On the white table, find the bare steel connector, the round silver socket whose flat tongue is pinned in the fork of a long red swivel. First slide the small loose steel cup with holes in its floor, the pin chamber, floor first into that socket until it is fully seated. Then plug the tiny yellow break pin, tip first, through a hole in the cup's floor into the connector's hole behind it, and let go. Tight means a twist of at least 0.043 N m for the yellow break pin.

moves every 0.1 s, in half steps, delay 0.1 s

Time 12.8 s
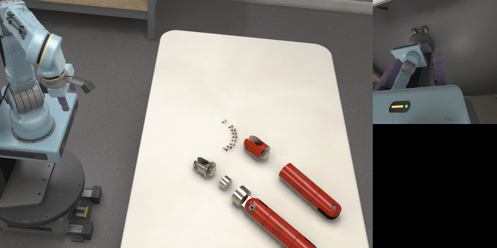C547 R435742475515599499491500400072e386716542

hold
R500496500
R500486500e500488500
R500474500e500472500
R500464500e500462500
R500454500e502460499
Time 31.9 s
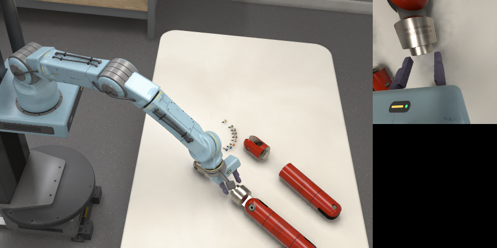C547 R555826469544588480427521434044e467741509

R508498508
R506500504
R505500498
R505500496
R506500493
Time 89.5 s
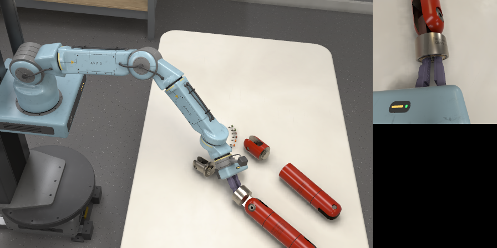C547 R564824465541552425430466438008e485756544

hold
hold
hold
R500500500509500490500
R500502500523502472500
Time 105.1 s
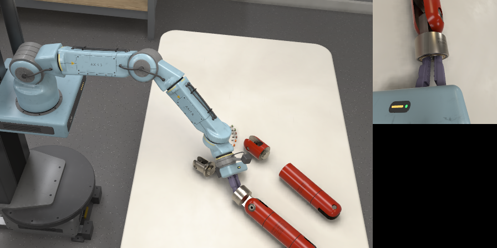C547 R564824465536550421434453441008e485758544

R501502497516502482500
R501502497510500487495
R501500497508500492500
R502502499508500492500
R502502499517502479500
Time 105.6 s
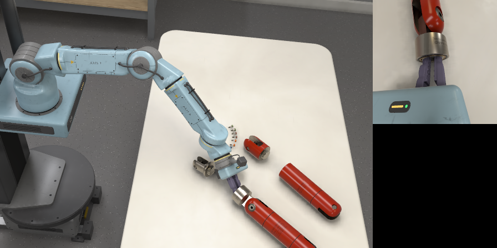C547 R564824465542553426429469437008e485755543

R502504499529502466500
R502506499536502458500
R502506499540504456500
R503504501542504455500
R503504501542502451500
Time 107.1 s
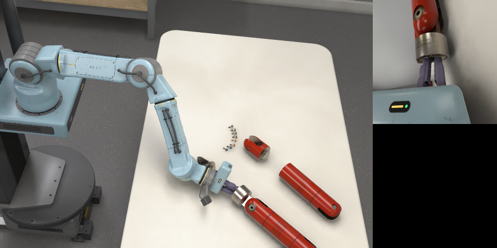C547 R565825466591525467466591475007e485760537

hold
R500502500498502501510
R498502501500500500500
R497502503
R495500504501496502500
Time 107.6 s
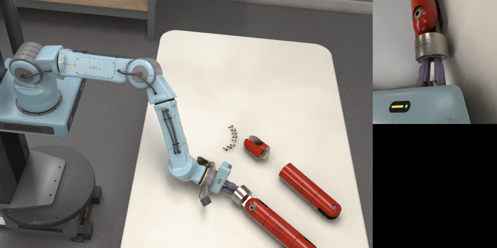C547 R565825466591525467467591476009e484760537

R495498504501496502497
R497498503
R497498503499498503497
R499500503493498510500
R498500501476496530504
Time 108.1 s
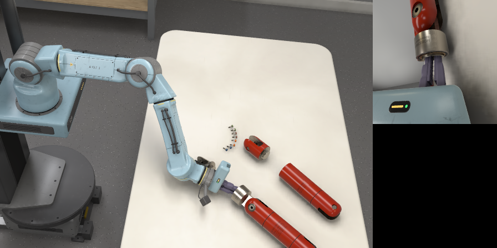C547 R564825467592526470466591476003e484759537

R496502502457496552500
R496500502448496560500
R497500499447496563500e506496548
R497500497448498560500e499480522
R497498497452498554500e494470501
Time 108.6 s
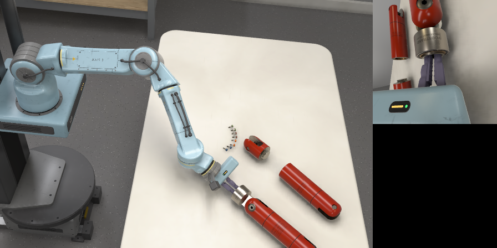C547 R563825467575551458434552446005e486758548

R497496499456498550500e491466484
R497496497457498547500
R498494496455498551500e492484466
R498498496455500551500
R498498496456500550500
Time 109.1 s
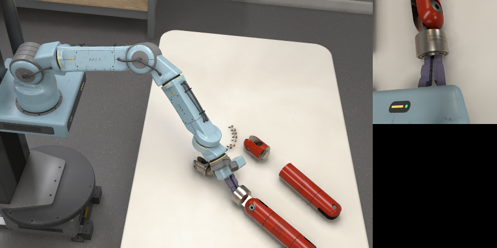C547 R563824466549558435425490434005e484751544

R499498498465498540500
R499500498476498526500
R501500497486498513500
R499500498497500503504
hold
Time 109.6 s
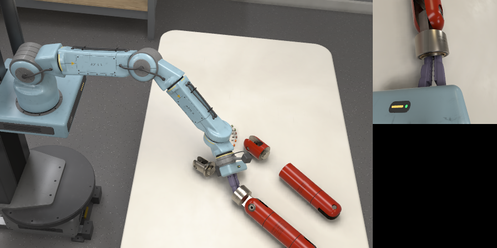C547 R563824466533550420436450442005e485757544

R499498498499500498500
R503500497
R505500496499498498500
R506500493500498496500
R506502493504500489500
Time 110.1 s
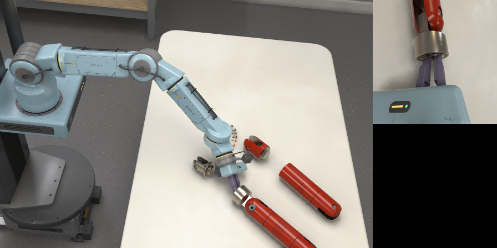C547 R563824465534550420436450442008e485758544

R504502494512500484500
R502502495517500479500
R502502495514500483500
R503502497510502487495
R503502497507502490500
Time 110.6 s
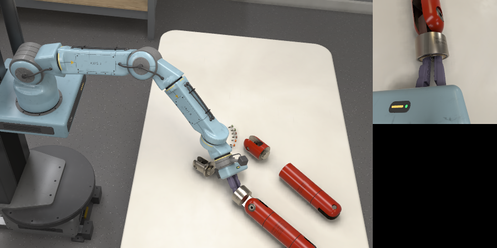C547 R564824465541553425430465437008e485756544

R503502497508500492500
R503502497518500481500
R503504497529502467500
R502506499536502458500
R502506499539502454500
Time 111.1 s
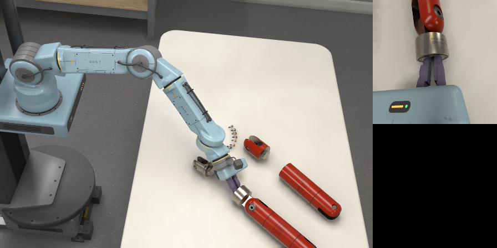C547 R564824465547555431426482435007e485754544

R502506499539504454500
R504504498543504453500
R504504500544504450500
R504504500546502447500
R504502500549502443500
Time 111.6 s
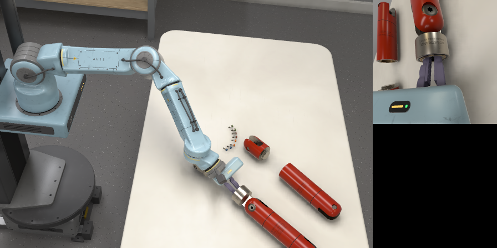C547 R564825465572550452431544443007e487760550

R504502498550502445500
R504500498543504453500
R504500498532504464500
R502500499521502478500
R501500497512500488500
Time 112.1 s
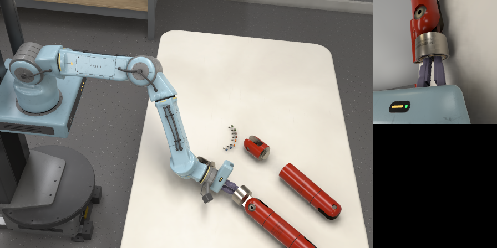C547 R565825466590528466462588471007e485760538

hold
hold
R500502500502502499510
hold
R497502503500498500500
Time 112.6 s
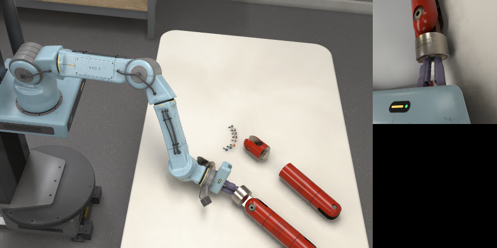C547 R565825466591525467467591476007e484760536

R495500504500496500500
R495498504501496502497
R497498503
R497498503499498503500
R499500503493498510500
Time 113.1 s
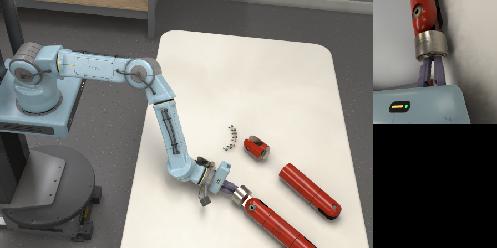C547 R564825467592526469466591476006e484759536

R498498501475498528500
R498500501458498549500
R496502502449496562500
R496500500444496566500
R497498497444498562500e500484530
